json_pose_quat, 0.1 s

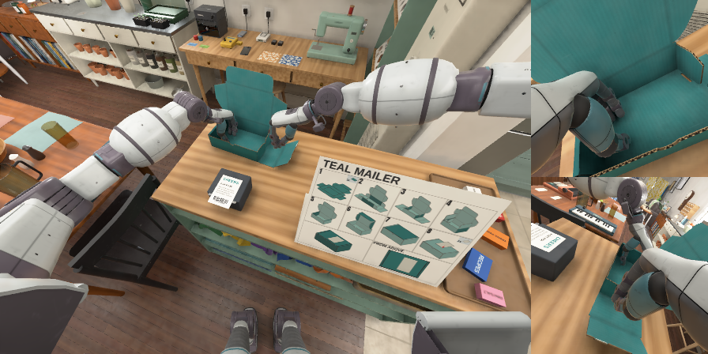R 626 -50 107, -5 14 -99, 42 90 11, 0, tips 19 54 151, 29 64 154, 5 60 152. L 756 161 22, -5 -11 -99, -92 39 0, 33, tips 21 -30 152, 30 -84 155, 6 -84 152. Base. Head 0 56. Camera 107 -1 647, 56 0 -83, 0 -100 0
{"right": {"position": [0.626, -0.050, 0.107], "rotation": [0.037, -0.216, -0.974, -0.063], "gripper": 0.000, "thumb": [0.019, 0.054, 0.151], "index": [0.029, 0.064, 0.154], "middle": [0.005, 0.060, 0.152]}, "left": {"position": [0.756, 0.161, 0.022], "rotation": [0.051, 0.551, -0.832, 0.035], "gripper": 0.033, "thumb": [0.021, -0.030, 0.152], "index": [0.030, -0.084, 0.155], "middle": [0.006, -0.084, 0.152]}, "base": [0.000, 0.000, 0.000], "head": [0.000, 0.978]}

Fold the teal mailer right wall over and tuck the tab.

{"right": {"position": [0.625, -0.050, 0.100], "rotation": [0.042, -0.216, -0.974, -0.062], "thumb": [0.026, 0.083, 0.138], "index": [0.029, 0.042, 0.144], "middle": [0.007, 0.054, 0.149]}, "left": {"position": [0.754, 0.162, -0.004], "rotation": [0.059, 0.552, -0.831, 0.037], "gripper": 0.018, "thumb": [0.021, -0.036, 0.152], "index": [0.030, -0.082, 0.153], "middle": [0.005, -0.086, 0.154]}, "head": [0.000, 0.976]}
